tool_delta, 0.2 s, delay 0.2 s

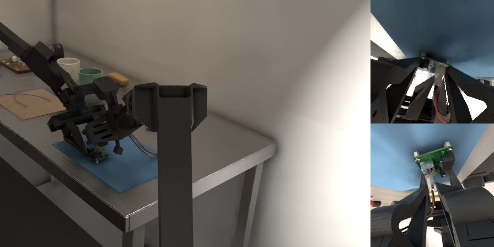R -175 478 931, -53 65 54, -69 3 -72, 13. L -183 503 924, 53 66 -54, 71 1 71, 39. Camera 520, 4 41 91, 100 -9 0

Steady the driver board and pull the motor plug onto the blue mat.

R500500500500500500487 L500500500500500500495
